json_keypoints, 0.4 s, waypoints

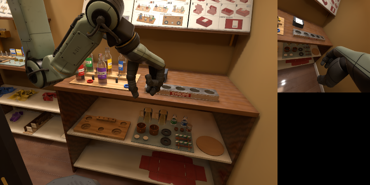R 278 -317 213, 1 -1 -100, 97 -25 1, 38, tips 20 28 149, 31 84 150, 8 85 150, -13 48 79. Base. Camera -76 -617 439, 66 60 -45, 69 -72 4
{"arm": {"points": [276.5, -316.1, 332.6, 249.8, -309.7, 212.3, 305.7, -324.0, 213.0], "thumb": [19.6, 27.6, 148.6], "index": [30.8, 84.2, 149.9], "middle": [8.1, 84.7, 149.7], "ring": [-13.4, 48.2, 79.4]}, "base": [0.0, 0.0, 0.000]}

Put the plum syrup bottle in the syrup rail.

{"arm": {"points": [371.1, -187.4, 334.3, 345.7, -180.1, 213.6, 402.8, -195.9, 215.2], "thumb": [19.7, 26.7, 148.8], "index": [30.7, 84.6, 150.0], "middle": [8.1, 85.0, 149.8], "ring": [-13.6, 48.3, 79.7]}, "base": [0.2, 0.0, 0.000]}
